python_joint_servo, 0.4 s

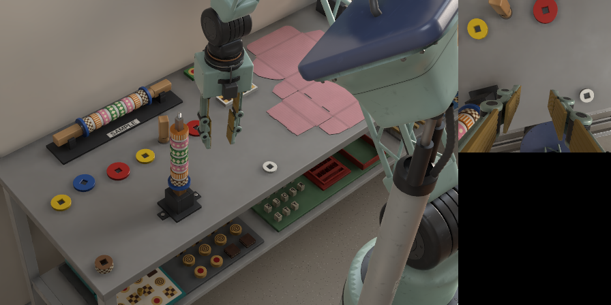R joints 3 36 125 3 19 16, 643 -29 146, 0 2 -100, -37 -93 -1, 50. Torso joints 151. Base. Camera -367 886 1463, 51 -48 -71, -65 -76 4
arm.servo_j([0.057, 0.634, 2.181, 0.048, 0.328, 0.281])
arm.gripper.move(0.050)
torso.move(0.151)
base.move(0.000, 0.000, 0.000)

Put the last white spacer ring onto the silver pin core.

arm.servo_j([0.187, 0.704, 2.260, 0.011, 0.175, 0.185])
